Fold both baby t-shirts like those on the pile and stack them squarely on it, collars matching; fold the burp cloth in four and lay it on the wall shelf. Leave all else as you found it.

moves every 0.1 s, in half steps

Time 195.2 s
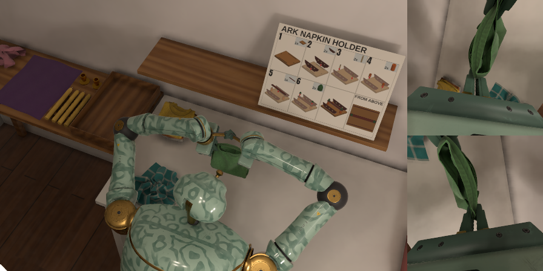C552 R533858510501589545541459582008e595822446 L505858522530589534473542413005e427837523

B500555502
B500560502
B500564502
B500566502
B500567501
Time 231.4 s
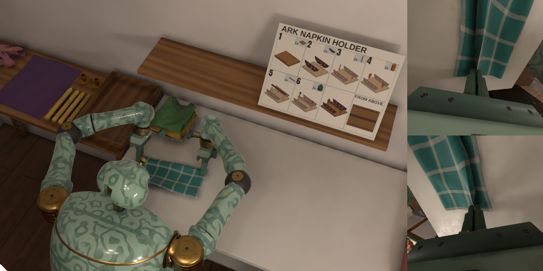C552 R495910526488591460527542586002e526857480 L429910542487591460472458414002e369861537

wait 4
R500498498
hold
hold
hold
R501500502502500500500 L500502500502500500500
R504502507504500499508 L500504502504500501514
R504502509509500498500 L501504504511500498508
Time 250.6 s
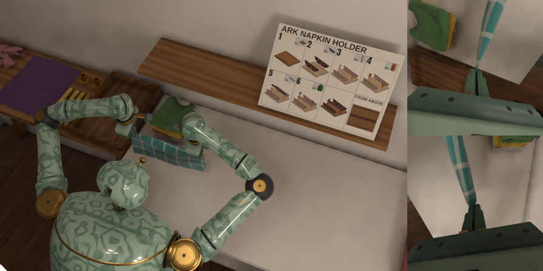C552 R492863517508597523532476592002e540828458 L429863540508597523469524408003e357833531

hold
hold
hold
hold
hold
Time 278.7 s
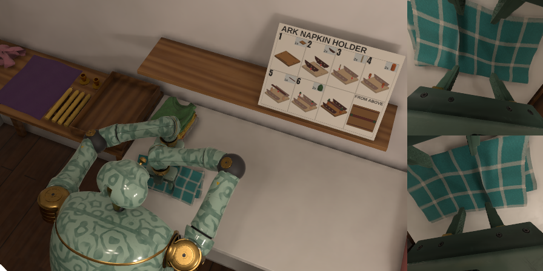C552 R458906509502600507595501468035e519828476 L462907537498600495405500532070e393869534

R500506498500480500500 L501508496500480500500
R500512498500486500500 L500512498500486500500
R500516500500494500508 L500516500
R498518500500500500500 L500516500
R498516500500502500512 L499512498
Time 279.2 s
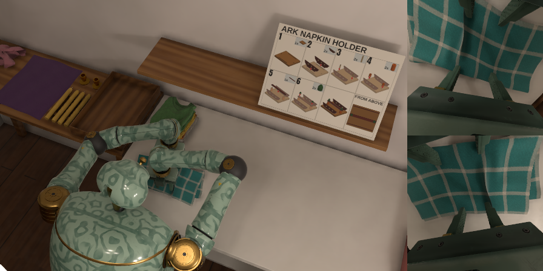C552 R458909509501600507598500478044e520832477 L462910536499600495403500522065e393871533

R500508498 L499506498
R500504498 L500504500
R500506498 L500506500
R500508498 L500508498
R500508500 L499508498
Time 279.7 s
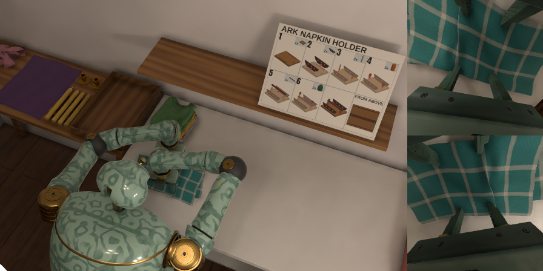C552 R458912508501600507597500477054e520834478 L462913536499600495403500522065e393873533

R498506500 L498506500
L500504500
R500506500
hold
hold
R500506500500500500494 L500504500500500500492
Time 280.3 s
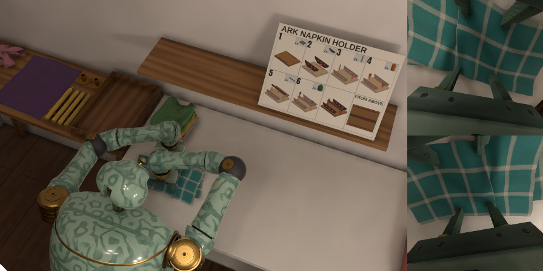C552 R458913508502600507597500477054e520834478 L462913536498600495403499522065e393873533

hold
hold
R500506500501500502500
R500506500501500502493 L500504500498500500493
hold
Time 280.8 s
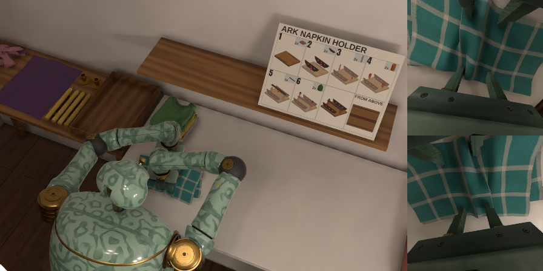C552 R458913508502600507597500477042e520834478 L462913536498600495403499522051e393873533

R498506500
hold
R498506500500500502494 L500504500500500498493
hold
hold
hold
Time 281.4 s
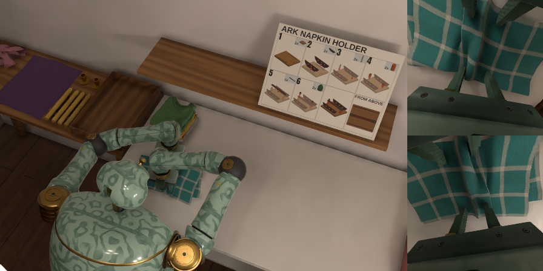C552 R458913508502600507597500478037e520834478 L462913536498600496403499522044e393873533

R500506500500500500493 L500504500498500500492
hold
hold
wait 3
R500506500500500502494 L500504500500500498492
hold
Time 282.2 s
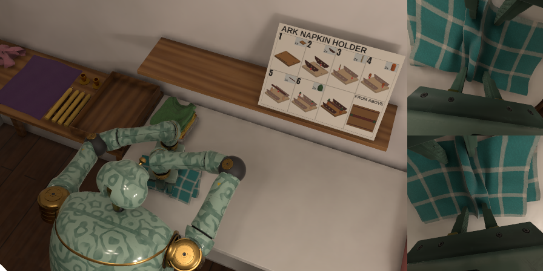C552 R458913508502600507597500478025e520834478 L462913536498600495402499522029e393873533

hold
hold
R498506500502500500493 L500504498500500500492
hold
hold
L500504500
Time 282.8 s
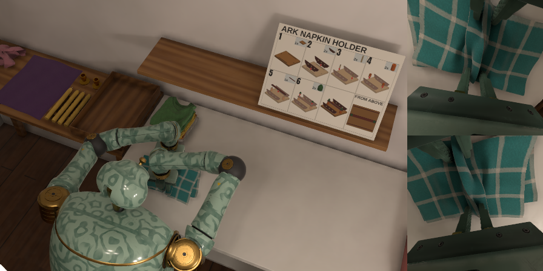C552 R458913509502600507597500478019e520833478 L462913536498600496402499522022e393873533

R500506500500500502492 L500504500498500500490
L500504500498500500490
hold
hold
R500506500500500502495 L500504500500500500495
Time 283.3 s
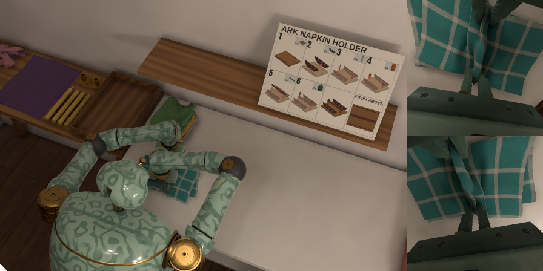C552 R458913509502600507598500478013e520834478 L462913536498600495402500522013e393873533

hold
R498504500500502500494 L500502500500500500495
R498502500500502500494 L500500500
R500502500500500500495
R500500498 L500498500
hold
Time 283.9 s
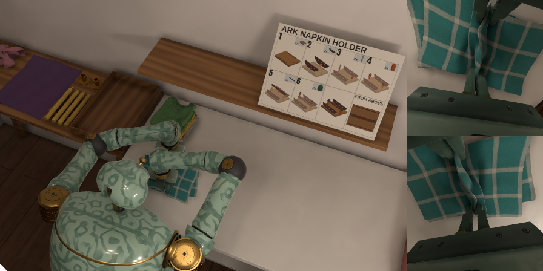C552 R458912509502600507597500477011e520833478 L462913536498600495402500522004e393873533

hold
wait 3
R500500500500492500500 L498496500500494500500
R500496500500486500500 L498490500500488500500
R500480500 L500474500
R499462498500496500500 L500460500500496500500
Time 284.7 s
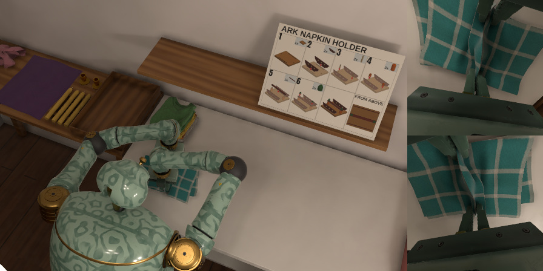C552 R458911509501600507599500484010e521833478 L462911536499600495401500517004e392870534

R499452498 L500452500
R499450498 L498452500
R500452498 L498452500
R500452498 L500452500
R502452500502500500500 L500452500498498500500
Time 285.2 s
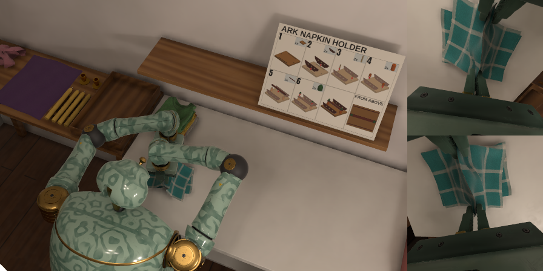C552 R458897508501600507599500485010e521825474 L462897537499600495401500516004e393860534

R502452499502498500500 L500452500
R502452499 L502450500498498501500
R502452500502496499500 L502450500498496501500
R506452499502492499500 L498452501498492500500
R508452500501488496500 L495454503499488498500
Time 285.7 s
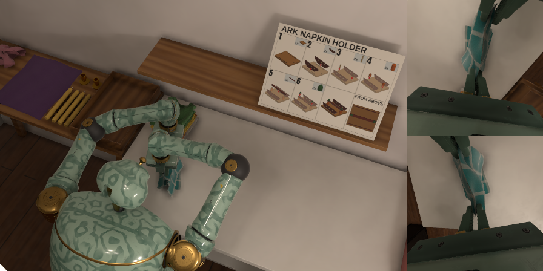C552 R459884509501600510599500488010e521818469 L462884537499600493401500512004e394849533

R510454500499486494500 L493454502497484495500
R510456500499484494500 L493454502498482493500
R510462500501484494500 L493462502499482496500
R508474500501488496500 L496472501499486496500
R504486499500494498500 L498486500
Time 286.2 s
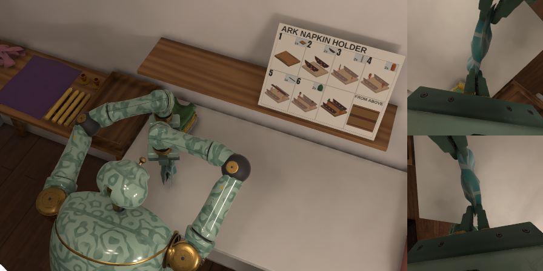C552 R462874509504599511600495502010e521814466 L461874538505600492400505497004e390842533

hold
hold
hold
hold
hold
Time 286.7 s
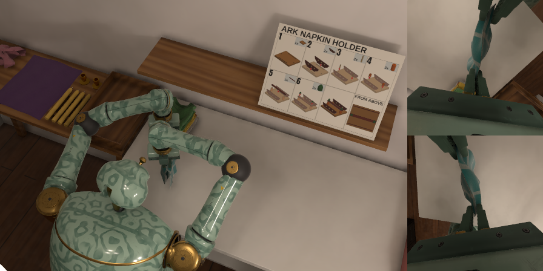C552 R462873509505599511600495503010e521814466 L461873538506599491400505496004e390842533

hold
hold
hold
hold
hold
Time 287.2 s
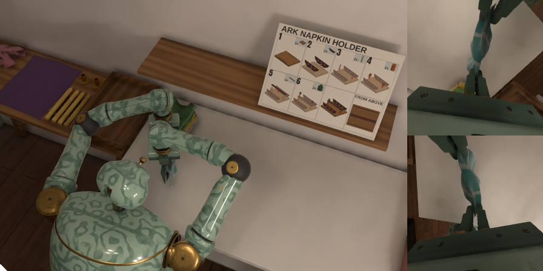C552 R462873509505599511600495503010e521814466 L461873538506599491400505497004e390842533

hold
hold
hold
hold
hold
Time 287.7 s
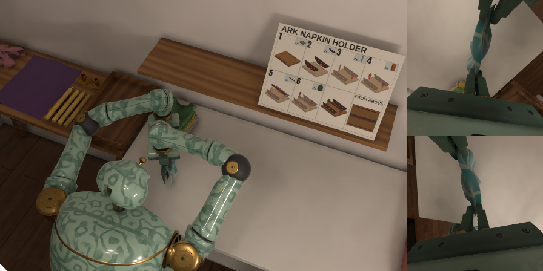C552 R462873509505599511600495503010e521814466 L461873538506599491400505497004e390842533

hold
hold
hold
hold
hold
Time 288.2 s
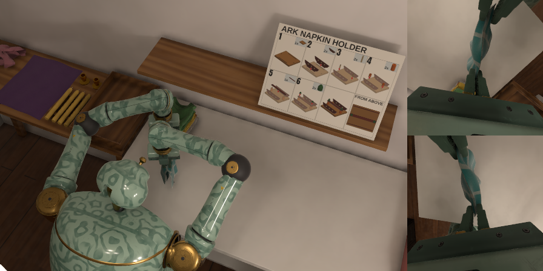C552 R462873509505599511600495503010e521814466 L461873538506599491400505497004e390842533

hold
R502496499500494498500 L496496499500494500500
R504492499500486498500 L494492499500488500500
R508488500501480496500 L492486498500480498500e485498503
R515484499499474496500 L488482497501474496500
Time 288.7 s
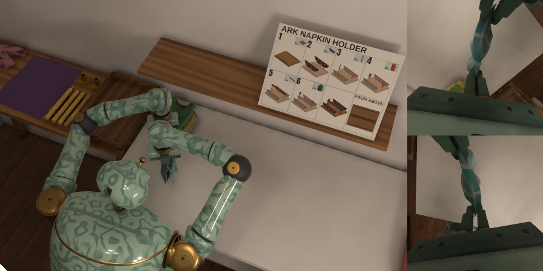C552 R463872509505599512599493512010e522815465 L460872538507599492401506488004e388841533

R516482502499472494500 L488482497501472494500
R514480501502472492500 L488480497502472492500
R514482503502474490500 L489480495502474492500
R515482506502474490500 L488480497502474492500
R515482506504474491500 L489482495502472492500
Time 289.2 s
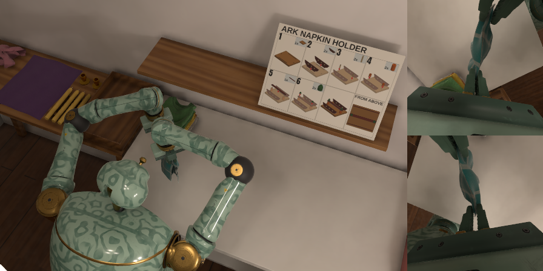C552 R467867511509599515592486537010e524816465 L457867537515599497408513463004e381838534

R515480506504474491500 L489482495504472491500
R513480505504474491500 L489480495506474491500
R513482507504474491500e510510500 L491480496506474491500
R514482510506474491500 L491482494506474491500
R516482512509474490500 L493482496506474491500
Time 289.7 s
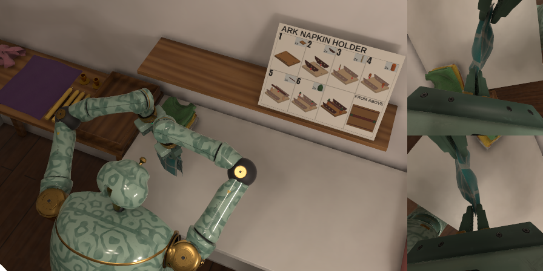C552 R471862513512597522578477558010e526817464 L454862536524597507422523442004e374834533

R514482511509476490500 L493480496507476489500
R512482511509476488500 L493482496509476490500
R511482513511476488500 L495482497511476490500
R513482515511476488500 L497482497511476488500
R513482515513476491500 L497482497511476488500
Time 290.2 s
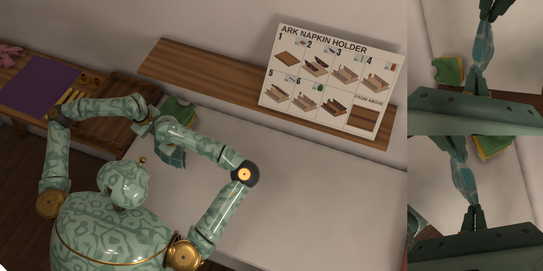C552 R475858517515593533562465570004e529819464 L453858536529593520438535429004e369830532

R511482515513476491500 L497482497513478491500
R511482515515478489500 L499482498514478491500
R510482517515478489500 L499482498514478491500
R510482517514478491500 L497482497514478491500
R510482517516478494500 L499484498514478491500
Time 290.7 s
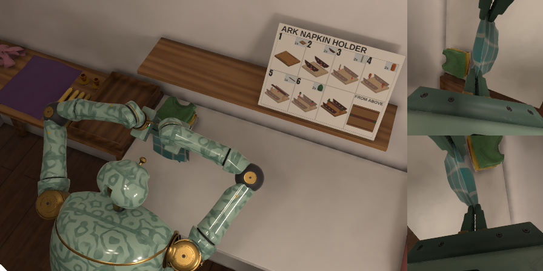C552 R478853522514586549539450577004e533824463 L453853535532586540460551424004e367823529

R507486514514482493500 L499486498512482493500
R506490510510488494500 L499490498509488496500
R503494505505494497500 L498494500505494497500
Re502512507
hold
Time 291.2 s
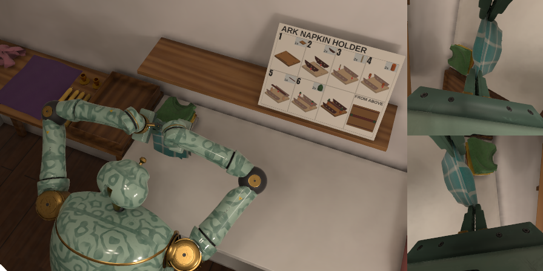C552 R479851525511581557530443576004e535828464 L453851535531581549470558424004e367820527

hold
hold
R499492498e503484488 L499492498
R499480496e498466481 L499480496502500500500e498478489
R499468494502500500500e495454476 L498466493e496464483
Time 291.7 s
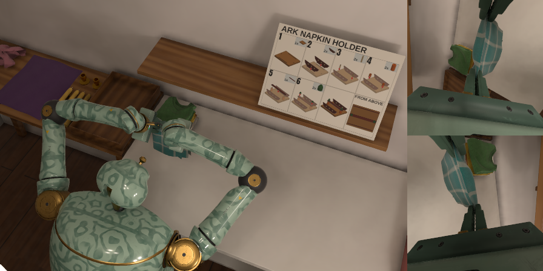C552 R479849525512581557530443576004e535825462 L453849535531581549470558424004e367818526

R499458494e493450476 L498456493e494458482
R499450496e489444477 L499450498e494454480
R499450498e489446479 L498450500e494452480
R500450498e488448481 L499452498e494454480
R500458498e492454484 L499458498e495460485
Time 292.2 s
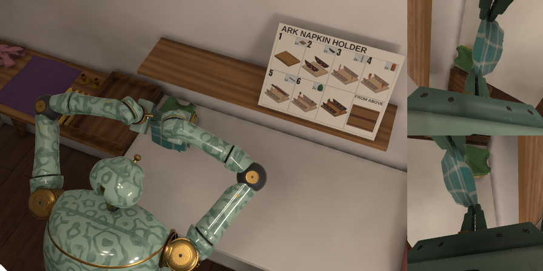C552 R479836524511581557530442576004e532811456 L452836534531581550470558424004e366805520

R500460498e491458486 L498460500e497462487
R500456500e491454486 L498454500e497458485
R500454498e489454485 L499452498e497456485
R500454498e491454486 L500456498e497458485
R500456500500500498500e491456487 L500456500e497458485
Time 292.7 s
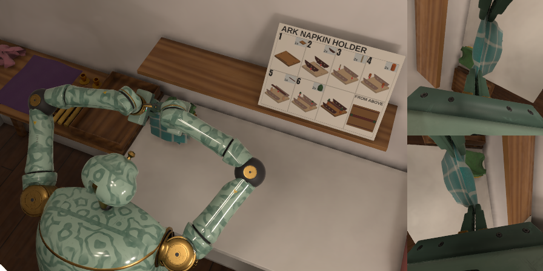C552 R479824524511581557530442576004e530798452 L452824534531581550470558424004e365794516

R500458500e491458487 L500458500e497460487
R500458498e493458488 L500458500e499462487
R500458498e493460488 L500458500e498462489
R500458500e493458488 L500456500e499460487
R500458500e492460490 L498458500e499462487
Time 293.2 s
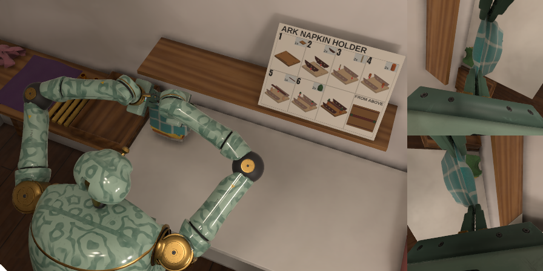C552 R479814524512581557529442576004e527787449 L452814534531581550470558424004e365783513

R500462500e494464490 L498462500e498466489
R502464500e494466490 L500464500e500468492
R502466500e494466492 L500466500e500468492
R500466500e494466492 L500466500e500468492
R500470500500500500500e495468495 L500470500e499470494
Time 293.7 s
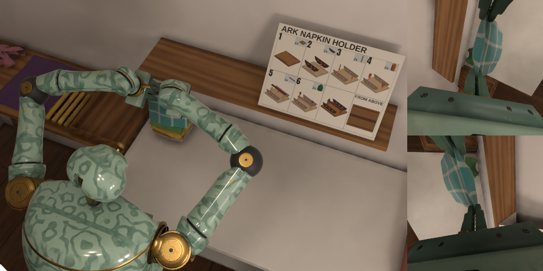C552 R479803524512581557529442576004e525777447 L452803535531581550470558424004e365774510

R500480500e497474495 L500480500e499476498
R502492500 L500490500
R502500500 L500498502
L500500502498500500500
R500496500500500500500
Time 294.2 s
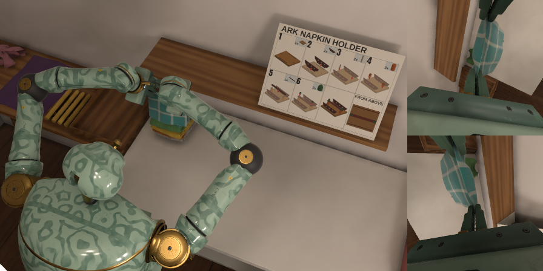C552 R479801525511581557530442576004e525774446 L453801535531582549470557424004e365771510

hold
hold
hold
B502499500
B507497500
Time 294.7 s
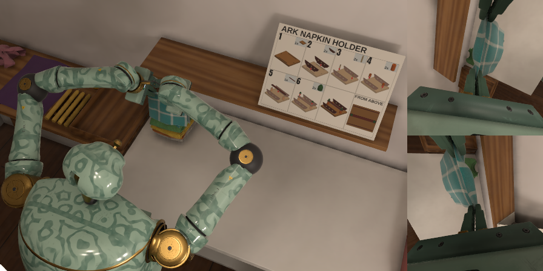C552 R479801525511581557530442576004e526774446 L453801535531582549470557424004e365771510

B511496500
B515494500
B518493500
B521492500
B522491499
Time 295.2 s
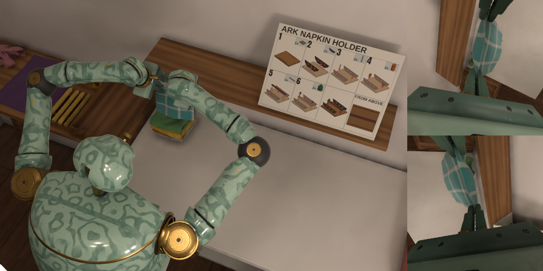C552 R486801531511581557530442576004e532774453 L459801542531582549470557424004e372771517

B522491499
B520492500
B518493500
B515494500
B511496500
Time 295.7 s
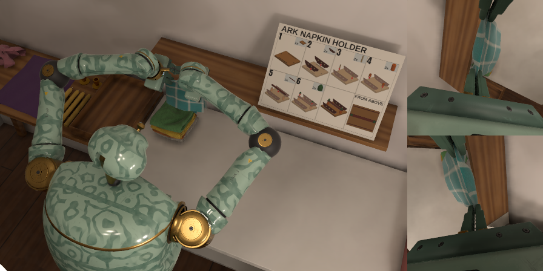C552 R494801540511581557530442576004e540774461 L467801550531582549470557424004e380771525

B507498500
hold
hold
hold
hold
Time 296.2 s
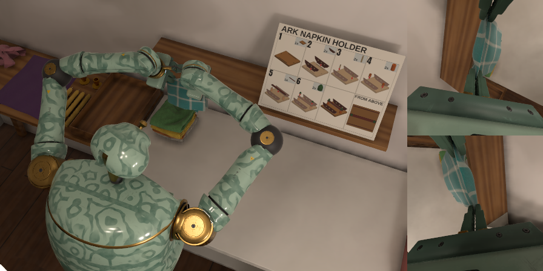C552 R495801541511581557530442576004e541774462 L468801551531581549470557424004e381771526

hold
hold
hold
hold
hold
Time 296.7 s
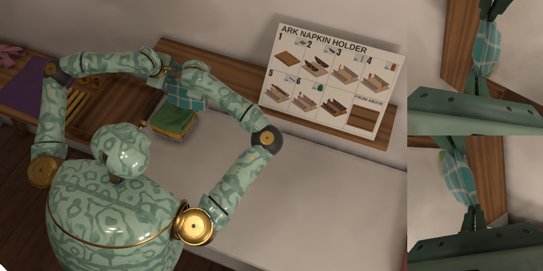C552 R495801541511581557530442576004e541774462 L468801551531582549470557424004e381771526

hold
hold
hold
hold
hold
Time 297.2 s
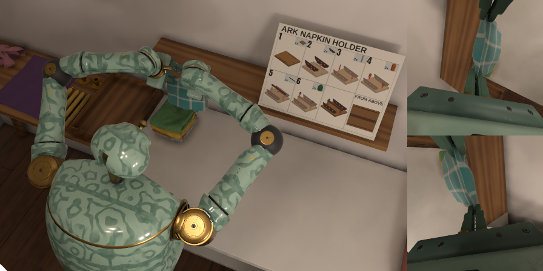C552 R495801541511581557530442576004e541774462 L468801551531582549470557424004e381771526

hold
hold
hold
hold
hold
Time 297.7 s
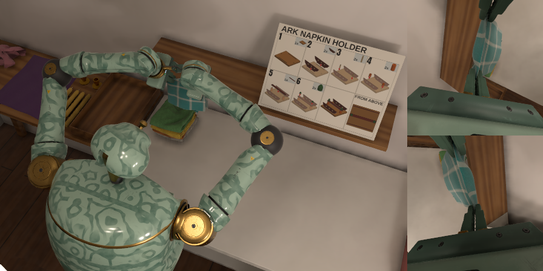C552 R495801541511581557530442576004e541774462 L468801551531582549470557424004e381771526

hold
R503492505502500499500 L502492507502500499500
R505482514504502499500 L505482515507500498500
R509474525507502498500 L509474525509500496500
R513468532512500495500 L511468531511500496500
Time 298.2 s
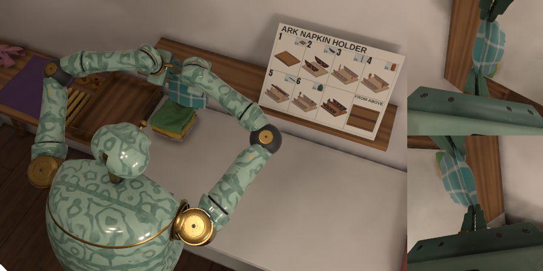C552 R496798543512580559530441575004e540774463 L469799554532580551470560426004e381771526

R515470539514500495500 L514470538514500495500
R516476543514500495500 L515474543514500495500
R516484545514500495500 L516484547514500495500
R516490547514500495500 L517490549514500493500
R517494547514500495500 L517492549514500493500
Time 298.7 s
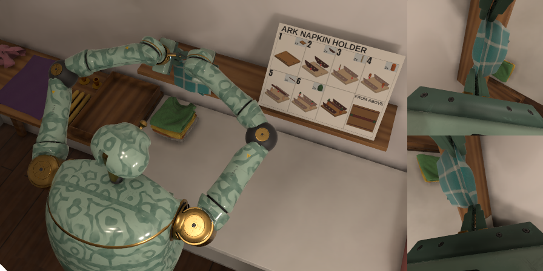C552 R500792556516571568527431567004e537776467 L474792567535571561473570433004e385773527

R517494547514500493500 L516494547512500495500
R516494547512500495500 L516494547512500495500
R516496547512500495500 L516496547512500495500
R517496547511500496500 L517496547512500495500
R517498547511500496500 L517498547512500495500
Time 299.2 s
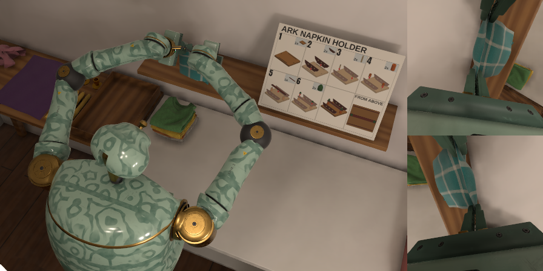C552 R505791569519564575523423560004e534780472 L478791580538564567476577441004e390778529

R518498545509500496500 L518498545509500496500
R518500545507500496500 L518500545507500496500
R518502545507500498500 L518502545507500496500
R518506543509500498500 L518506545507500498500
R518508543 L518508543507500498500
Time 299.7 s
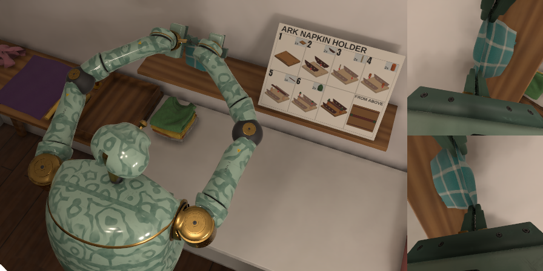C552 R510792582520558579521419555004e528784477 L483792593540559571478581445003e397783529

R517508541507500498500 L519508542507500498500
R512508534 L514508534505500497500
R509506523 L509506523
R504502511 L504502511502500499500
hold
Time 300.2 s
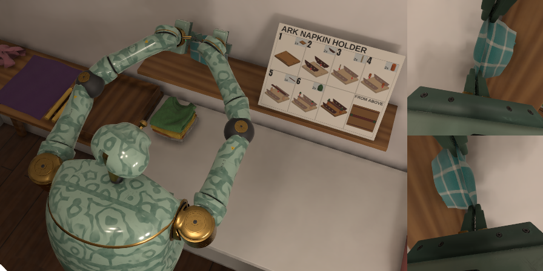C552 R513795590521556580521417552004e522787480 L486795601540556573479583448003e403785528

R500498498
hold
hold
hold
hold
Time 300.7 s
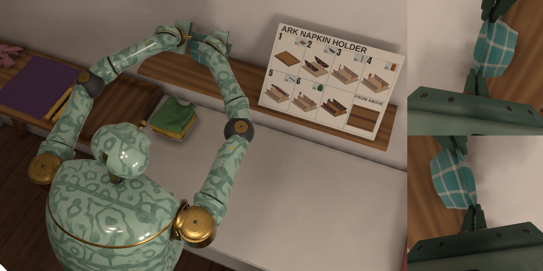C552 R513795590521556580521417552004e523787480 L486795601540556573479583448003e403785528

hold
hold
hold
hold
hold
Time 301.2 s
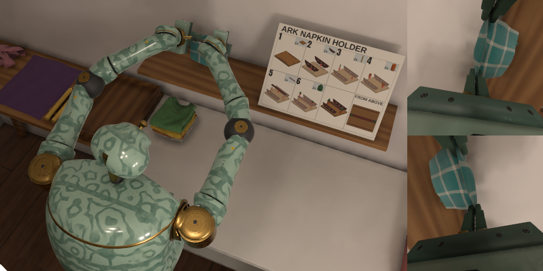C552 R513795590521556580521417552004e523787480 L486795601540556573479583448003e403785528

hold
hold
hold
hold
hold
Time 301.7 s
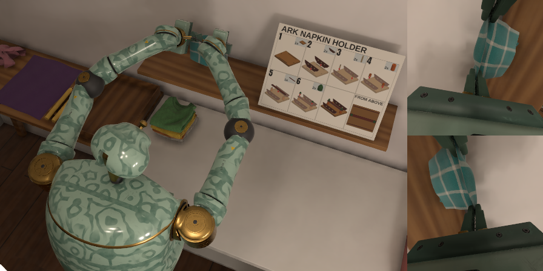C552 R513795590521556580521417552004e523787480 L486795601540556573479583448003e403785528

hold
hold
hold
R503498505502502499500 L503498505502500499500
R505498512505502497500 L505500512504500499500
